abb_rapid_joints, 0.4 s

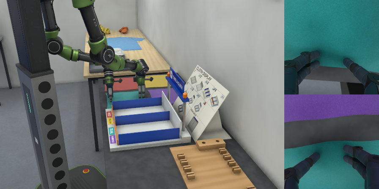R joints -12 10 61 39 -49 111, 517 -77 21, -1 -1 -100, -49 -87 1, 47, tips 0 -33 146, 12 32 147, -12 31 147. L joints -26 -5 78 40 -79 77, 341 22 22, 1 2 -100, -49 -87 -2, 47, tips 0 32 146, 12 -32 147, -12 -32 147. Torso joints 837. Base. Camera -513 -1456 795, 55 73 -41, 79 -61 -2
T_ROB_R: MoveAbsJ [-11.9,9.8,60.6,38.8,-49.1,110.8], vmax, fine, tool0;
T_ROB_R: g_MoveTo 47.1;
T_ROB_R: Set_thumb [0.0,-32.7,145.6];
T_ROB_R: Set_index [11.5,31.7,146.5];
T_ROB_R: Set_middle [-11.5,31.4,146.6];
T_ROB_L: MoveAbsJ [-25.8,-4.9,78.0,39.7,-78.7,76.5], vmax, fine, tool0;
T_ROB_L: g_MoveTo 47.2;
T_ROB_L: Set_thumb [0.0,32.5,145.7];
T_ROB_L: Set_index [11.5,-31.9,146.8];
T_ROB_L: Set_middle [-11.5,-31.9,146.8];
Set_torso [837.4];
Set_base [0.0,0.0,0.0];

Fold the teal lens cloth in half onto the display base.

T_ROB_R: MoveAbsJ [-12.0,10.5,58.5,39.5,-48.0,109.7], vmax, fine, tool0;
T_ROB_R: g_MoveTo 47.0;
T_ROB_R: Set_thumb [0.0,-32.8,145.5];
T_ROB_R: Set_index [11.5,31.8,146.5];
T_ROB_R: Set_middle [-11.5,31.5,146.5];
T_ROB_L: MoveAbsJ [-25.7,-4.5,76.4,39.8,-77.8,75.7], vmax, fine, tool0;
T_ROB_L: g_MoveTo 47.7;
T_ROB_L: Set_thumb [0.0,32.7,145.7];
T_ROB_L: Set_index [11.5,-32.2,147.0];
T_ROB_L: Set_middle [-11.5,-32.2,147.0];
